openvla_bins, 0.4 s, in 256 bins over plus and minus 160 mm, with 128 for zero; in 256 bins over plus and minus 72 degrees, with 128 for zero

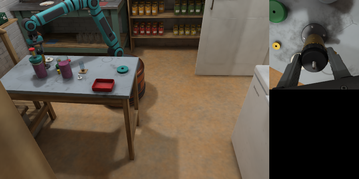R -760 -299 1629, 6 78 62, -76 44 -48, 47. Base. Camera 1674, -6 -78 -62

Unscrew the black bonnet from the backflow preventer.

128 128 128 123 63 76 95 128 128 128
